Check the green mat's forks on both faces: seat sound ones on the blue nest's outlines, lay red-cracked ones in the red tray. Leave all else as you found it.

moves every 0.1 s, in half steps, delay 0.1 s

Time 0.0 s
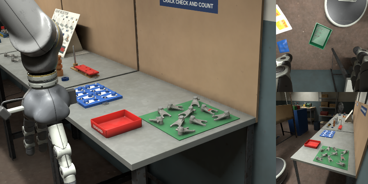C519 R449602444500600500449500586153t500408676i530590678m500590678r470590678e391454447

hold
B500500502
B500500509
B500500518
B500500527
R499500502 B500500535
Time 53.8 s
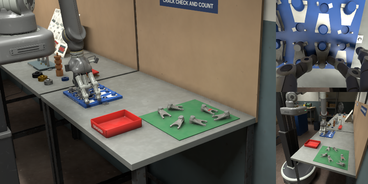C519 R429649678505600499555497417023t500476675i530596676m500522678r470602674e415482667

Rt500495501m500501500r500503499
Rt500495501
R498502499t500495501
Rt500495501
Rr500502499
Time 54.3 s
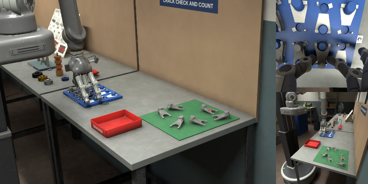C519 R429649678505600499555497417027t500474675i530601673m500524678r470605673e415482667

hold
Rt500500501i500524484m500497500r500515489
R500500500t500504500m500496500r500519485
Rm500496500r500516487
R500500500t500505500m500496500
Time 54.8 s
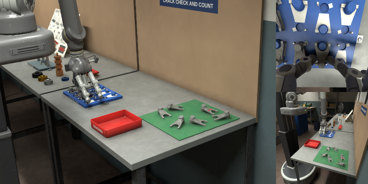C519 R429649678505600499555496417024t500474676i530621660m500521678r470619662e415482667

Rt500505500m500496500
R498500499t500499500m500499500
Rt500502499i500499501m500495498r500499501
R499500497t500505498i500493506m500490496r500493506
R499502497t500506498i500494505r500494505
Rt500502500i500499500m500498500r500499500
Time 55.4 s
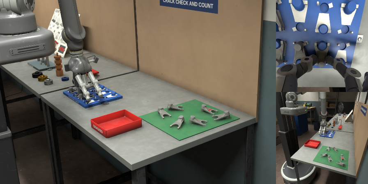C519 R428649678505600499555496417018t500476676i530623659m500518677r470623659e415482667

R500502500t500499500i500505496m500503501r500505496
Rt500497500m500504501
Rt500496500m500505500
Rt500495500m500505500
Rm500503500
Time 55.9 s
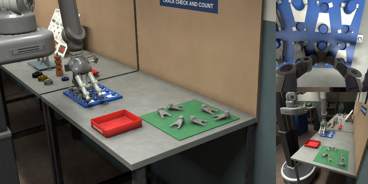C519 R428649678505600499555496417023t500475675i530625657m500521678r470625657e415482667

Rt500496501
Rt500496501
hold
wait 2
R500480500t500497501
R501458498t500495501m500502500
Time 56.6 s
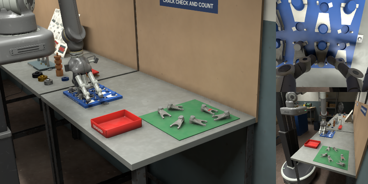C519 R428648678505600499555496417029t500471676i530625657m500524678r470625657e415482667

R515454489500504500500t500500501m500503500
R535462477499506502500t500502500m500502500
R557474464499510504500
R574484454499516504500
R581490446497518503500
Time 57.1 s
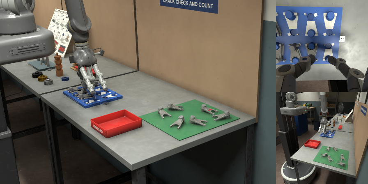C519 R437638672503600498550497413032t500471676i530625657m500526678r470625657e419473659

R587494441497518503500
R589496442499518504500
R587498441499516504500e580500449
R587498441499516502500
R586498443499518504500
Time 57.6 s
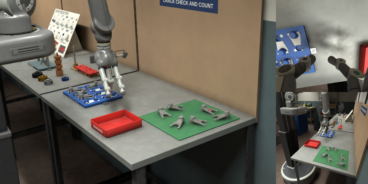C519 R461637656499600496535497406032t500471676i530625657m500526678r470625657e441472647

R586498443499518504500
R586500443499516504500
R587500441499516504500
R587500441499518502500
R586500443499518502500
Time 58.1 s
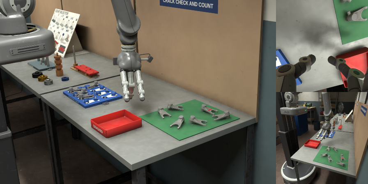C519 R486637640495600496518497402032t500471676i530625657m500526678r470625657e457474633

R586500443499516504500
R587500441499516504500
R587502441499518502500e542524452
R584502443501518503500e542528452
R584502443501516503500e539532459
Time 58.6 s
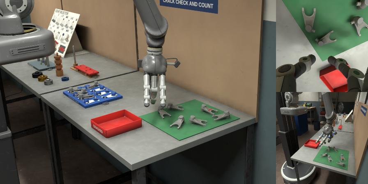C519 R510637624491599496502496400032t500471676i530625657m500526678r470625657e470480621

R586502443501516503500e537536461
R587504441499518504500e536542462
R588504440499518504500
R584506443501516503500
R575508450501516503500
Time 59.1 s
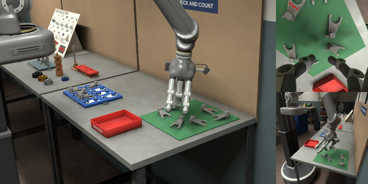C519 R534638607486599498485496401032t500471676i530625657m500526678r470625657e480491610

R563510458501518503500
R543516472502516501500
R525518484500512500500
R512512492500506500500
hold
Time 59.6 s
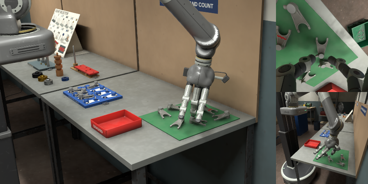C519 R547642599483599501472496404032t500471676i530625657m500526678r470625657e487505603

hold
hold
R496516500
R494534500
R496538499
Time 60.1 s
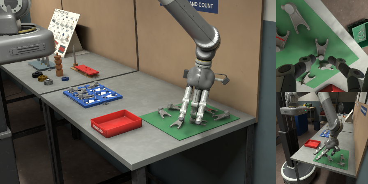C519 R546644599483599501472496404032t500471676i530625657m500526678r470625657e487506603

R501532498499500497500
R499526497
R500516500t500505500m500496500
R501508503t500512500m500488500
R500506504t500512500
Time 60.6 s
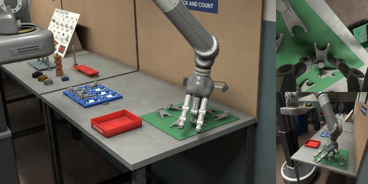C519 R547651599485599501472497404028t500473676i530625657m500524678r470625657e489511603

Rt500504499m500496499r500499500
Rt500505497i500497503m500493496r500496503
R497508497499502502500t500508496i500492507m500487494r500493506
Ri500491508m500489495r500492506
R499504497497500501500t500509497i500491507m500489496r500492506
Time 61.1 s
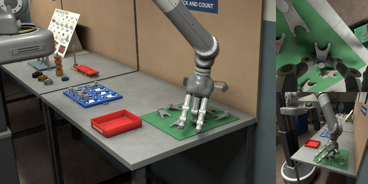C519 R547651600485599502471497404019t500477675i530620661m500519677r470620661e489512603

R499494497496498500500i500492506r500492506
R497482497493498502500i500493505r500492505
R496466505482492502500i500493505r500492505
R493458512471484504500m500488496r500492505
R484456524468480505500i500498501r500492505
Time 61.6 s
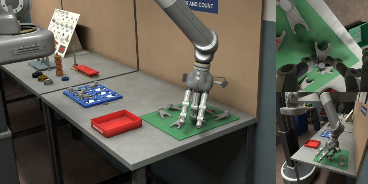C519 R546646599484598492476488404018t500477675i530608670m500519677r470607670e487509607

R476458529467480502500r500492505
R468466533467480502500
R461474539466482504500
R458482542466482504500
R458486542466480504500
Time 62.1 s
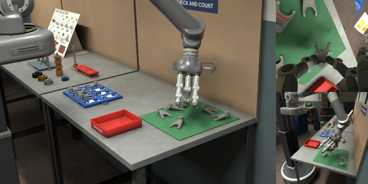C519 R538637608486590460494459409018t500477675i530602674m500519678r470598675e477507631

R456488541466480504500
R456490541467482502500
R456492541469482503500
R456494541468482505500e450538558
R457494539466480504500
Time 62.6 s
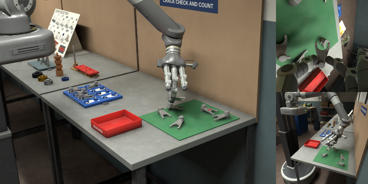C519 R526633619493573433511433426018t500477675i530602674m500519678r470598676e462513653

R457496539467480502500
R456496541469482503500
R455496538468482505500
R456496537468482505500
R455498538469482503500
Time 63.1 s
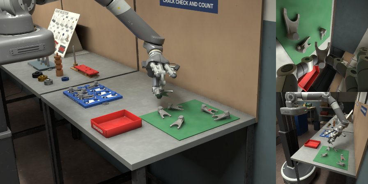C519 R514631629506549413525415453018t500477675i530602674m500519678r470598676e446526667

R455498538467482502500
R456498537467482502500
R462498532469482503500
R466500526468482505500
R474500518471484504500
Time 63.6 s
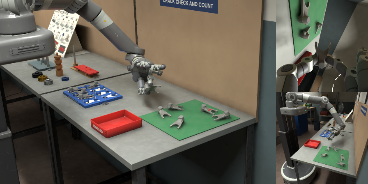C519 R503630639521522405533407486018t500477675i530602674m500519678r470598676e429541675

R482500512478488502500
R491500507487492501500
hold
hold
R501500498
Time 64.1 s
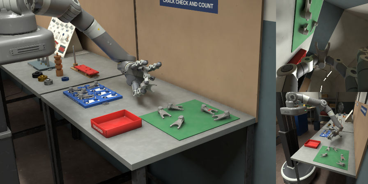C519 R500630642529509405535406502018t500477675i530602674m500519678r470598676e421551676

hold
hold
R487498512512500502500
R475498527524500505500
R461496541532500506500
R451498548536500507500
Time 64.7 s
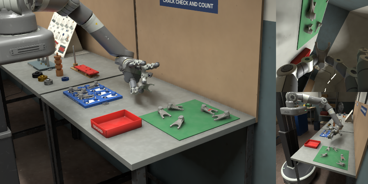C519 R496630645529520406537407491018t500477675i530602674m500519678r470598676e420544678

R445500558538500508500
R440500560538500508500
R439500564538500508500
R439500564537500510500
R439500562537500510500e490416487
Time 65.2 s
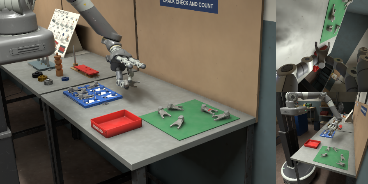C519 R480631662527554420544419460018t500477675i530602674m500519678r470598676e413520680

R439502562538500508500
R438502560538500508500
R438502560538500508500
R440504560537500510500
R440506560537500510500
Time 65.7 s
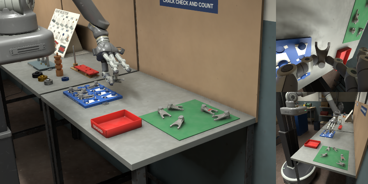C519 R463633680522580445550442435018t500477675i530602674m500519678r470598676e408499676

R440508560538500508500
R438510560538500508500
R441514559537500510500
R445522554539500511500
R456534541539500509500
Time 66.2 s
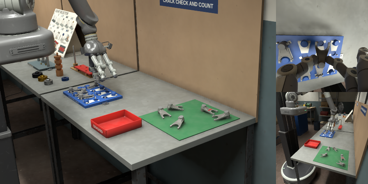C519 R445637698514596476554473420018t500477675i530602674m500519678r470598676e407487671

R470542527536500507500
R485540511526498506500
R497532501516498504500
R501518498507500503500
hold
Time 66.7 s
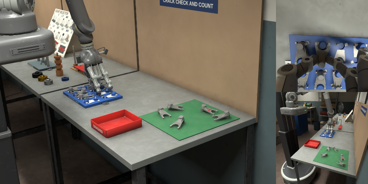C519 R440647704509600500555495417018t500478675i530602674m500519678r470598676e413487669

hold
R500502496
R498508493501498503500
R498510495
R499508497500500500500t500506498i500505497m500491496
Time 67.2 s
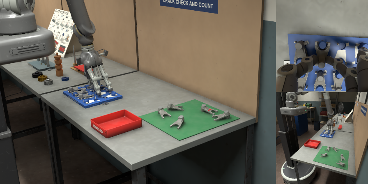C519 R439648703508600502556497417018t500478675i530602674m500519678r470598676e416487669

R500506500t500502499i500502499m500497499
Rt500499500i500499500m500501500
R501502498t500497500i500499501m500501500
Rt500495501m500502500
Ri500498502
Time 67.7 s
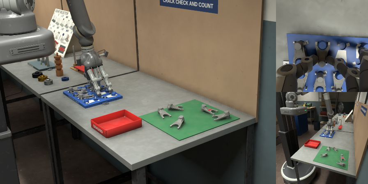C519 R439649703508600502556497417021t500477675i530602674m500521678r470598676e416488670

Rt500496501i500504498m500503500r500505497
Rt500496501
Rt500495501r500504498
hold
Rt500495501
hold
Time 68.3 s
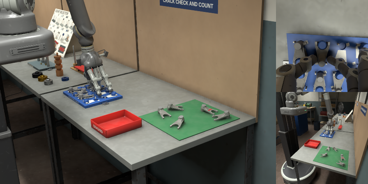C519 R439649703508600502556497417027t500474675i530604673m500524678r470603673e416488670

R500502500t500496501
hold
R500500500
R500482500
R501462498t500497501m500501500
R515454489499504502500t500501500i500508494r500510494
R532460478499508502500i500515489m500502500r500513491
